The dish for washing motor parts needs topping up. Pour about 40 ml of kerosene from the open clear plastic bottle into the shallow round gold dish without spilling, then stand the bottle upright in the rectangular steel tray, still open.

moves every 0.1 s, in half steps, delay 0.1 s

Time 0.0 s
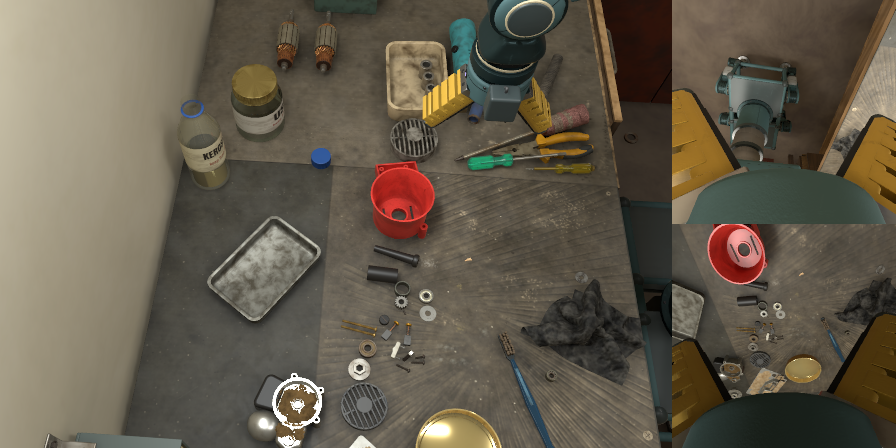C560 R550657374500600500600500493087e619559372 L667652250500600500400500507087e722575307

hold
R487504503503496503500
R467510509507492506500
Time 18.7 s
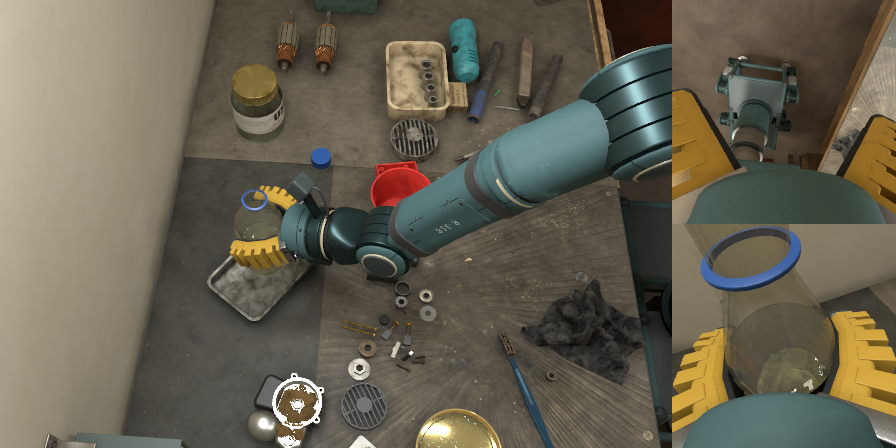C560 R478694359411533530532500595058e572610339 L667652250500600500400500507087e722574307

R502512500
R502526500
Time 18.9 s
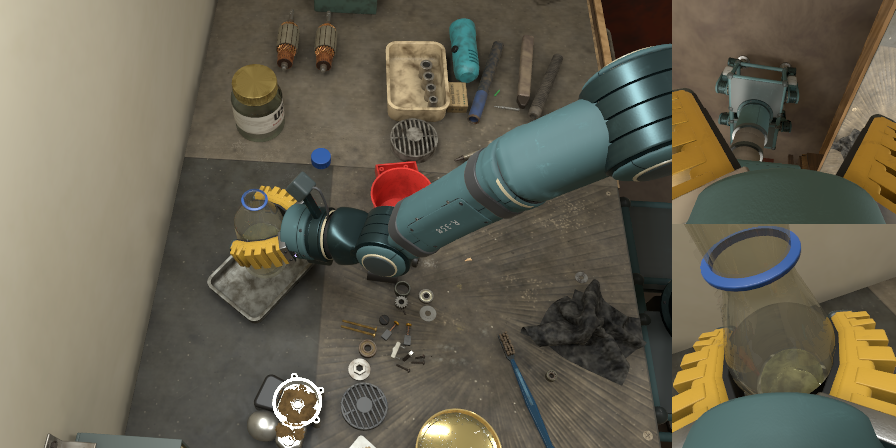C560 R478694359411533530532500595058e571610338 L667652250500600500400500507087e722574307

R500532500
R500530500
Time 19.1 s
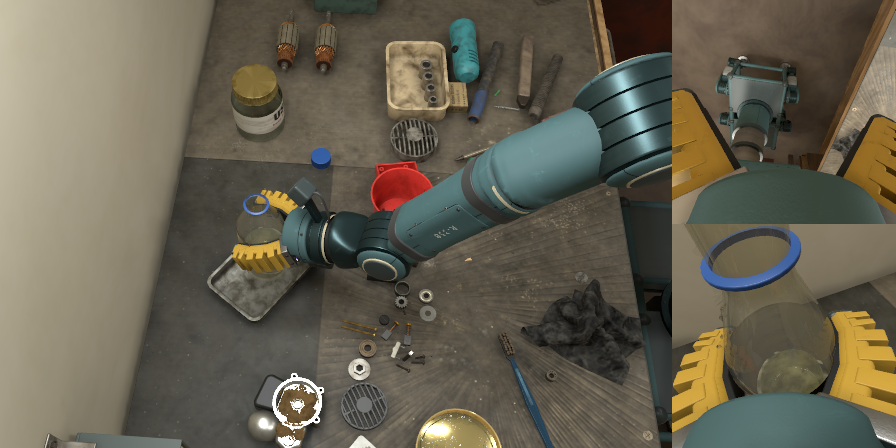C560 R478698359411533530532500595058e570613338 L667652250500600500400500507087e722574307

R500526500
R500522500
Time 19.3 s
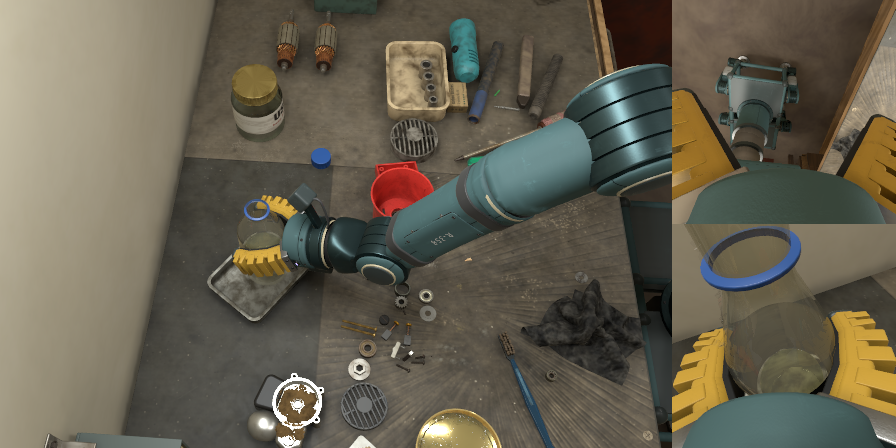C560 R478701359411533530532500595058e569616338 L667652250500600500400500507087e722574307

R500518500
R500512500
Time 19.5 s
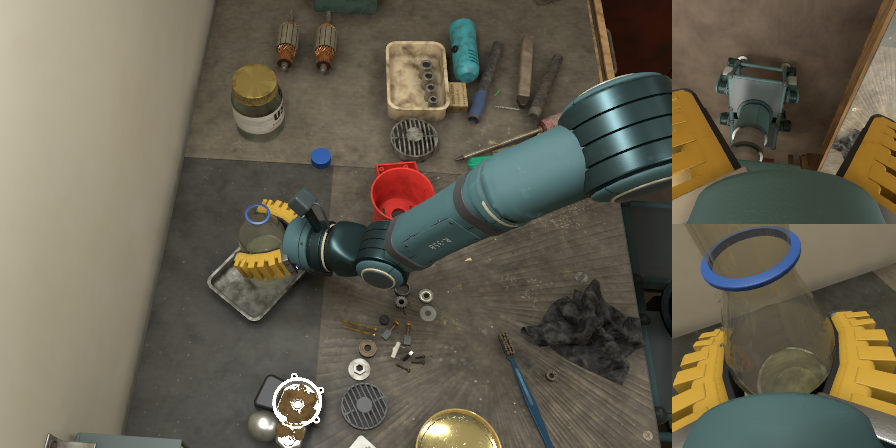C560 R478703359411533530532500595058e569618338 L667652250500600500400500507087e722574307

hold
hold
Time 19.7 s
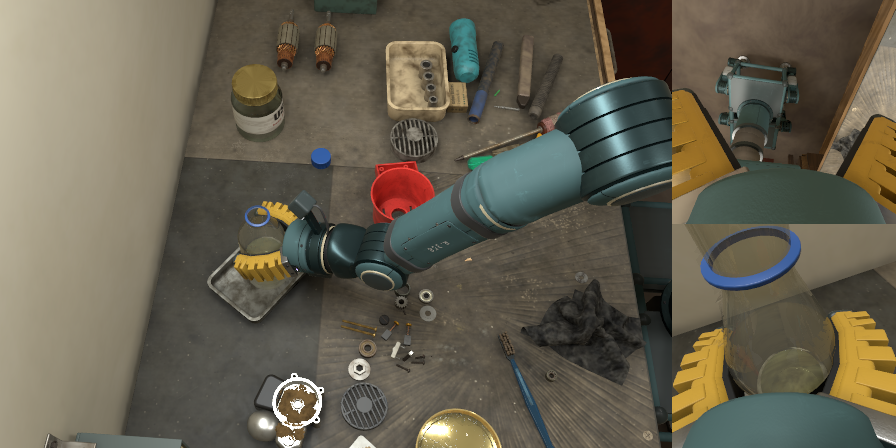C560 R478704359411533530532500595058e569618337 L667652250500600500400500507087e722574307

hold
R500502500500500500525
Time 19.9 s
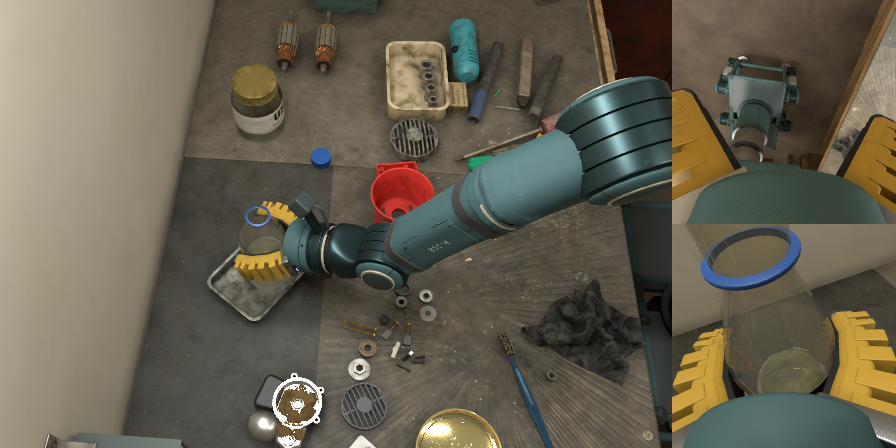C560 R478704359411533530532500595058e569618338 L667652250500600500400500507087e722574307

hold
hold
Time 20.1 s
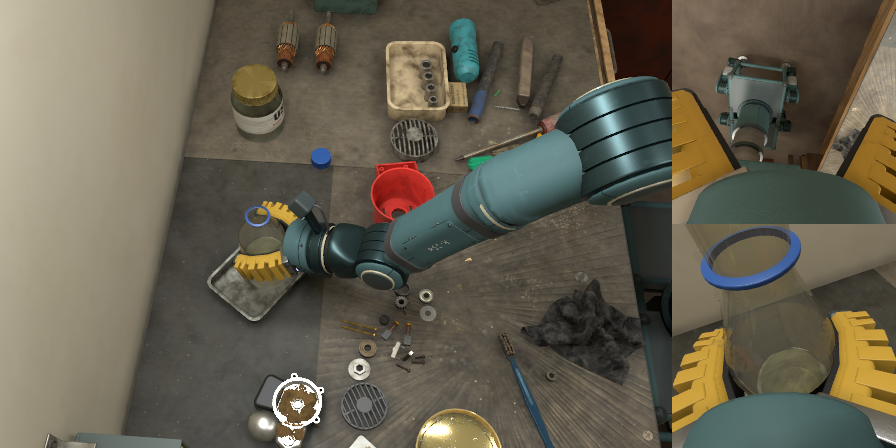C560 R478704359411533530532500595058e569618337 L667652250500600500400500507087e722574307

hold
hold
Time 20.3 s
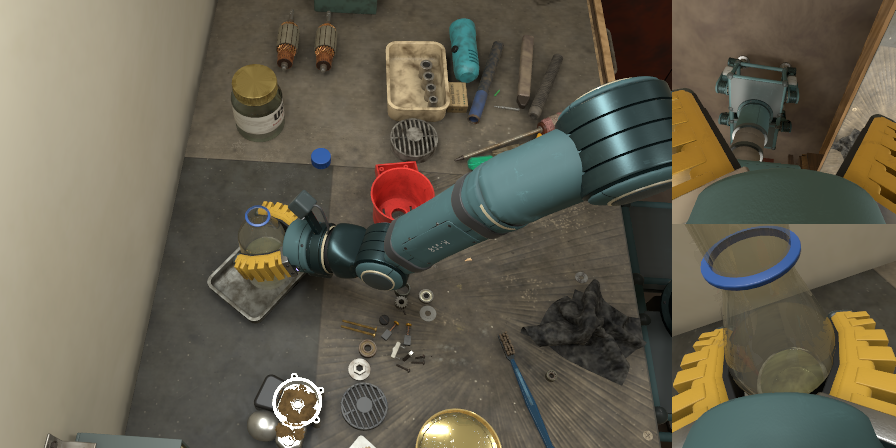C560 R478704359411533530532500595076e569618337 L667652250500600500400500507087e722574307

R500500500
hold
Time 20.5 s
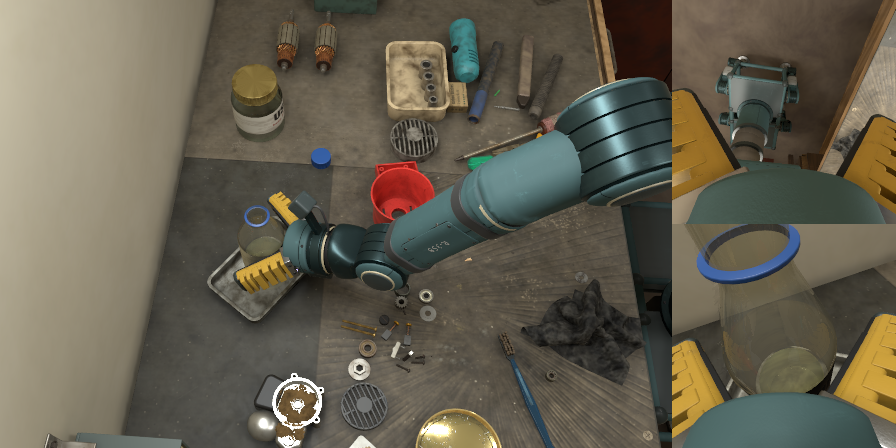C560 R478704359411533530532500595087e569618337 L667652250500600500400500507087e722574307

R511496496
R527488490
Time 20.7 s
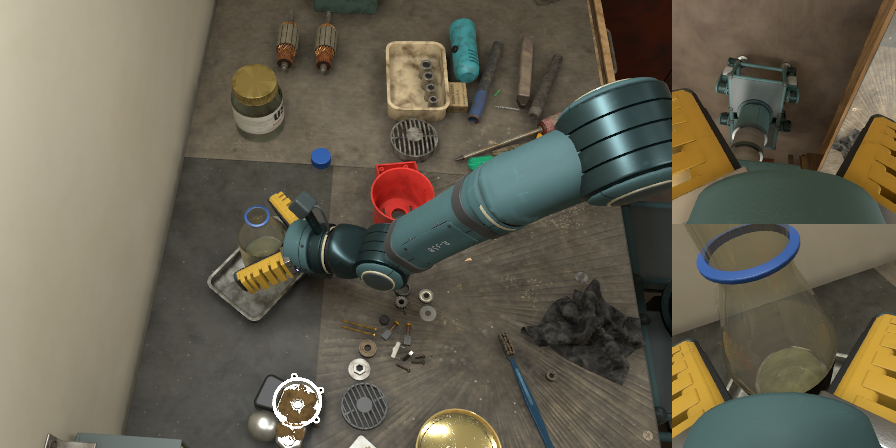C560 R479704359411533530532500595087e569618337 L667652250500600500400500507087e722574307

R542478485
R554468482
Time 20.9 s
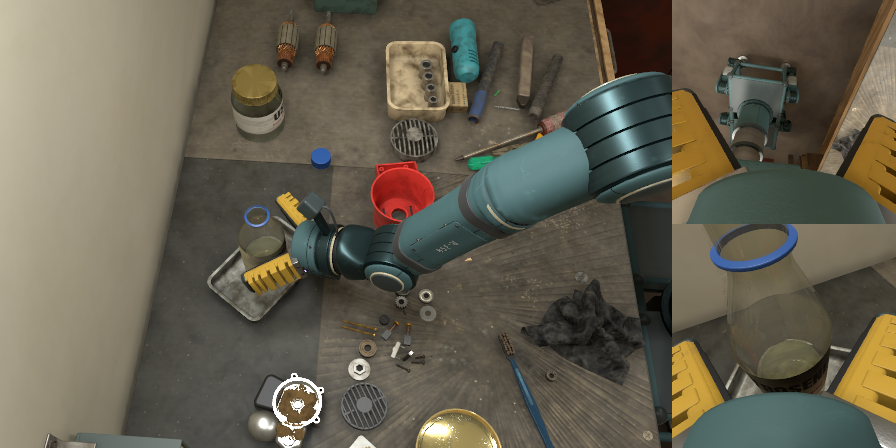C560 R484702358410533530532501595087e571613336 L667652250500600500400500507087e722574307

R558460481
R561450477
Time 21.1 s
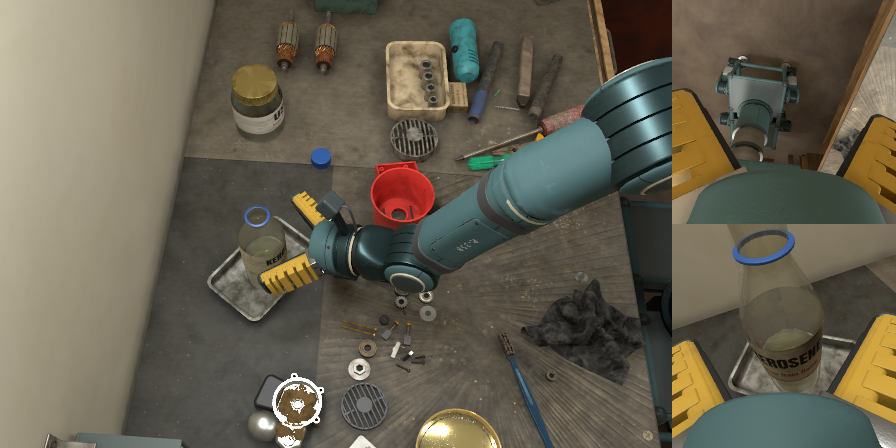C560 R490697355410533530532501595087e574607336 L667652250500600500400500507087e722574307

R556446480
R549444485
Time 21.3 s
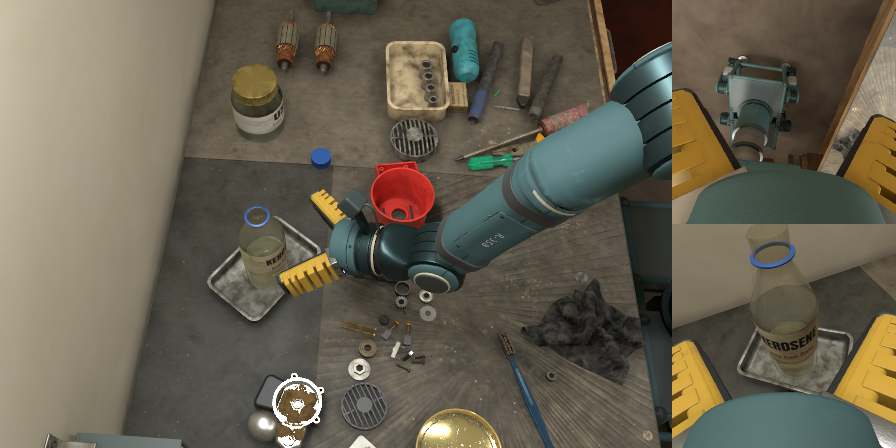C560 R496692353410533530532501595087e578600336 L667652250500600500400500507087e722574307

R538450488
R527460490
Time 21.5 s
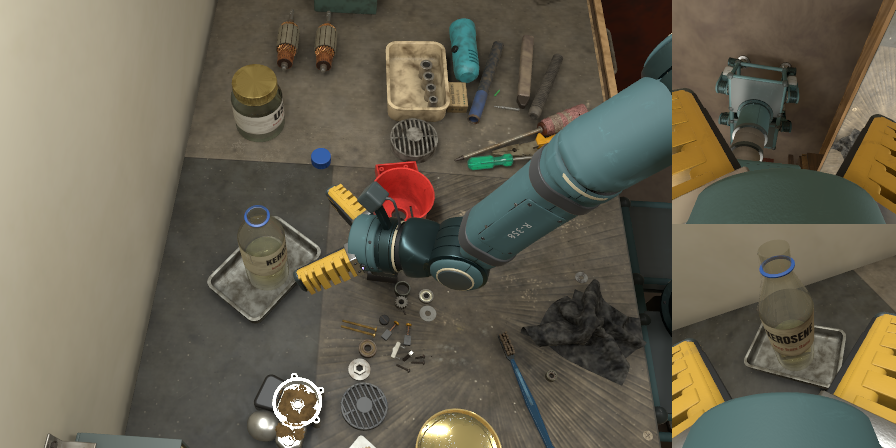C560 R501686352410533530532501595087e582594337 L667652250500600500400500507087e722574307

R516474493
hold
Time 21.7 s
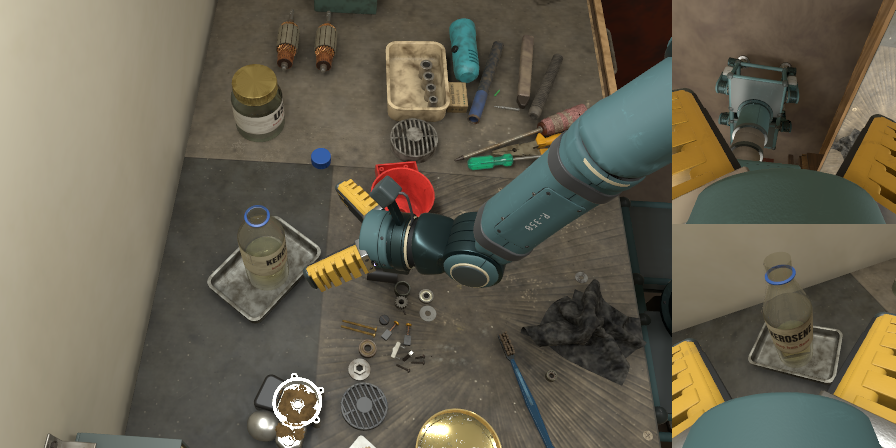C560 R503683351410533530532500595087e584591337 L667652250500600500400500507087e722574307

hold
hold
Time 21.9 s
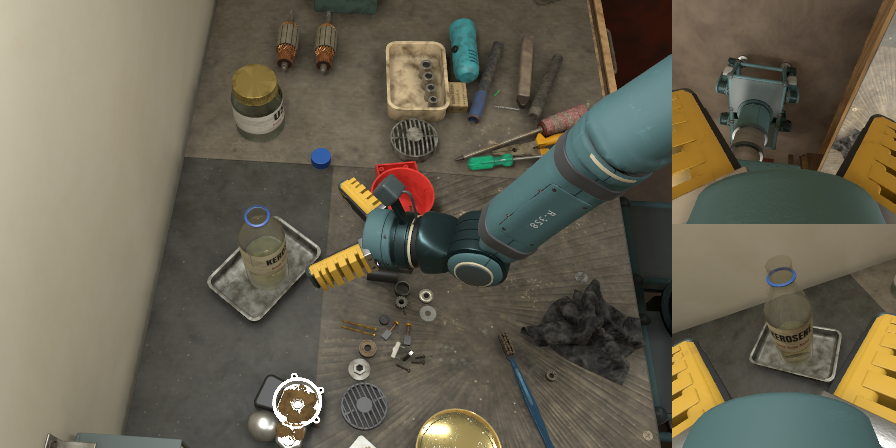C560 R503683351411533530532500595087e584591337 L667652250500600500400500507087e722574307

hold
hold
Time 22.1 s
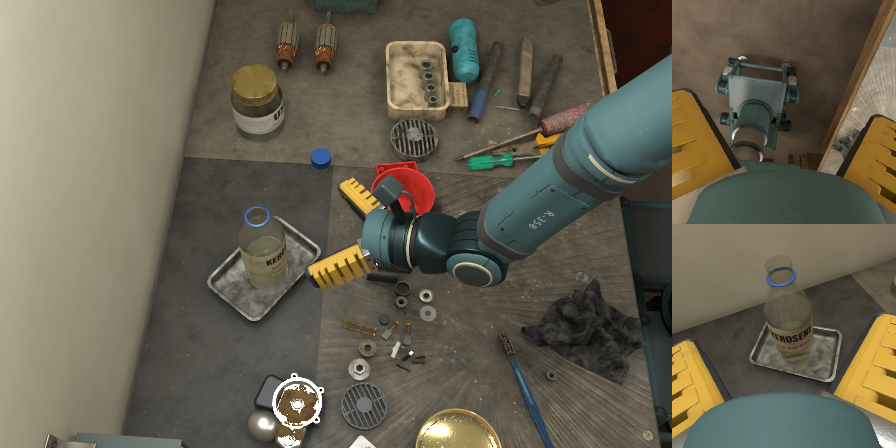C560 R503683351411533530532500595087e584591337 L667652250500600500400500507087e722574307

hold
hold
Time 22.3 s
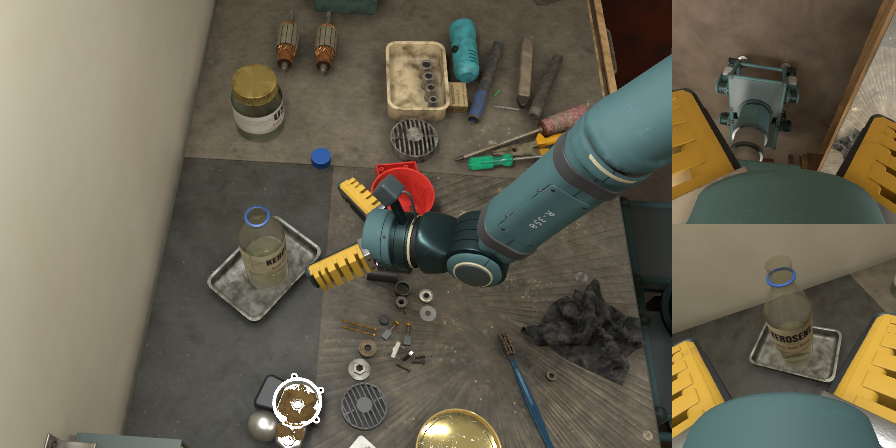C560 R503683351410533530532500595087e584591337 L667652250500600500400500507087e722574307

hold
hold
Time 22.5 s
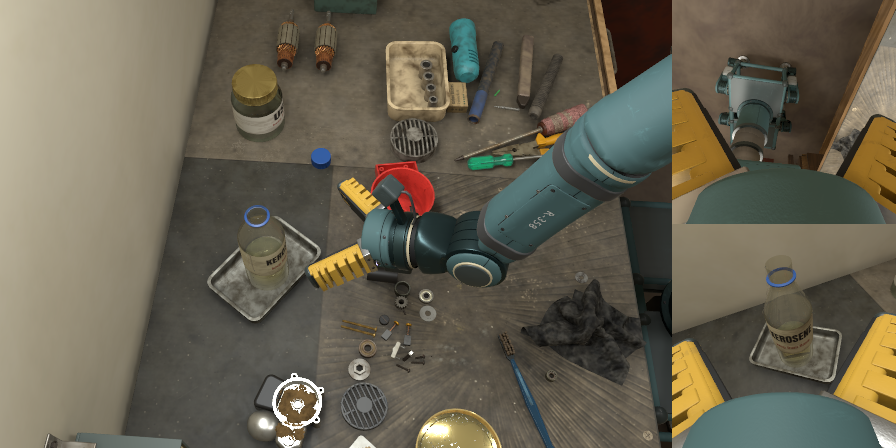C560 R503683351410533530532500595087e584591337 L667652250500600500400500507087e722574307

hold
hold
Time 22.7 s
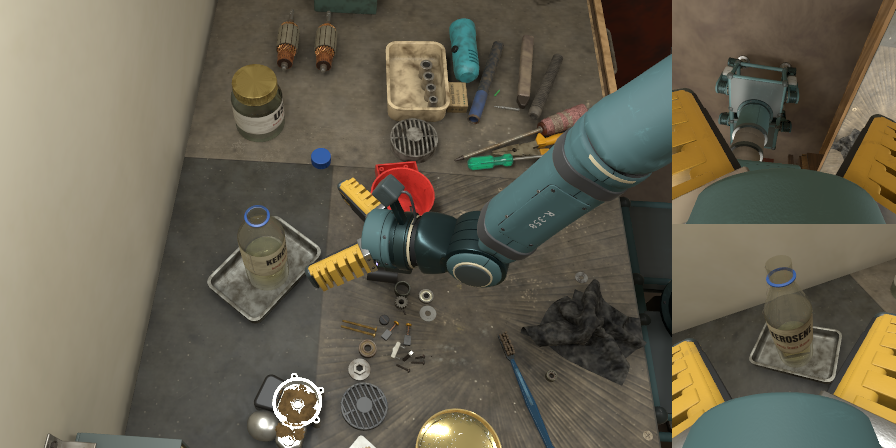C560 R503683351410533530532500595087e584591337 L667652250500600500400500507087e722574307

hold
hold
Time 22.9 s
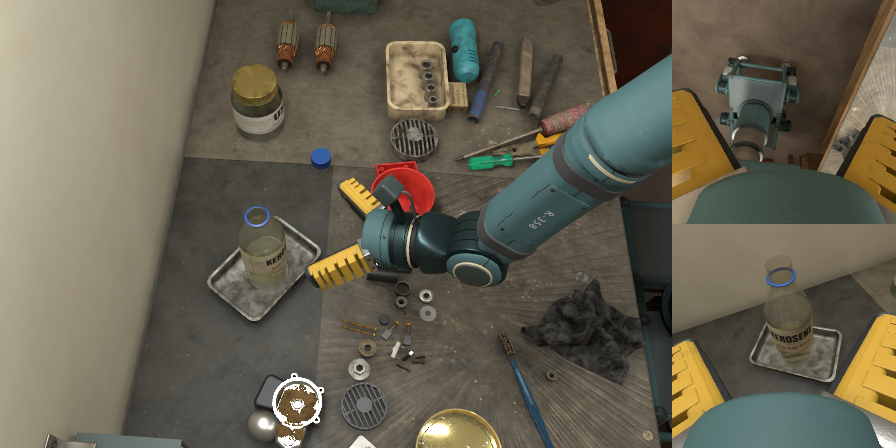C560 R503683351410533530532500595087e584591337 L667652250500600500400500507087e722574307

hold
hold
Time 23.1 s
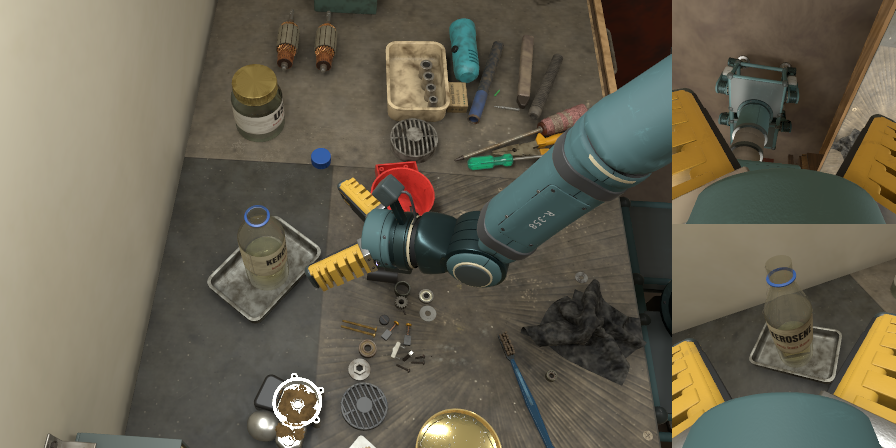C560 R503683351410533530532500595087e584591337 L667652250500600500400500507087e722574307

hold
hold
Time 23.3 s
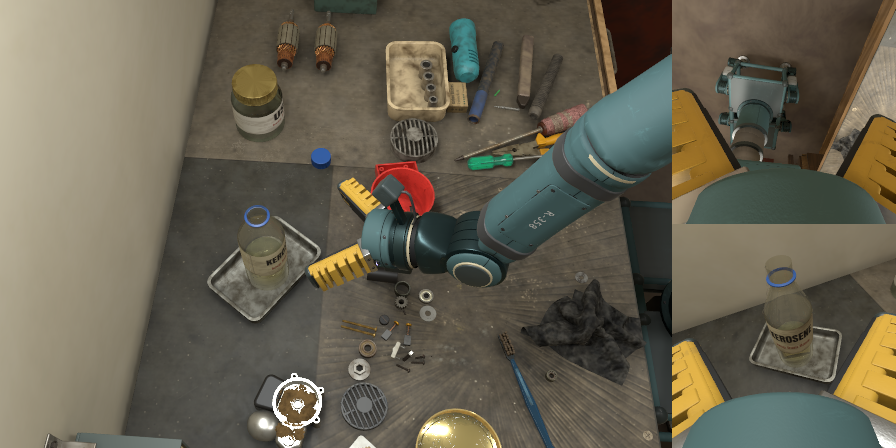C560 R503683351410533530532500595087e584591337 L667652250500600500400500507087e722574307

done
